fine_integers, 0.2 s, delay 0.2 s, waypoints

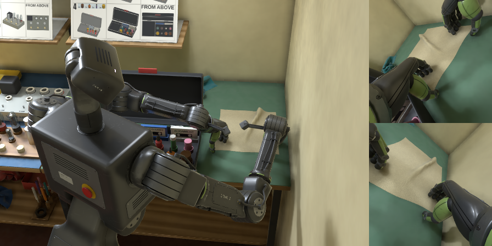R 603 -242 835, 1 0 -100, 93 38 1, 46, tips 15 16 124, 21 77 125, 4 77 125, -12 77 122, -28 80 110. L 519 -78 834, 1 0 -100, -100 3 -1, 54, tips 14 -13 124, 21 -81 125, 4 -81 125, -13 -81 122, -28 -83 109. Base. Camera -544 -718 1953, 62 46 -63, 57 -82 -4
60291,-24225,83451,17457,25996,141,4599,1463,1612,12388,2085,7715,12508,378,7706,12493,-1220,7743,12196,-2783,7952,10964,51879,-7818,83448,-21878,22458,-153,5364,1437,-1254,12403,2130,-8122,12527,396,-8115,12516,-1280,-8054,12188,-2776,-8264,10917,0,0,0

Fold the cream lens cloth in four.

60367,-24169,83206,17457,25992,175,3041,1580,2786,12293,2084,7182,12509,377,7328,12482,-1217,7054,12198,-2787,7260,10963,52123,-7781,83226,-21886,22473,-120,3675,1560,-2382,12422,2077,-7442,12529,388,-7806,12515,-1279,-7410,12188,-2780,-7622,10912,21,-55,-1
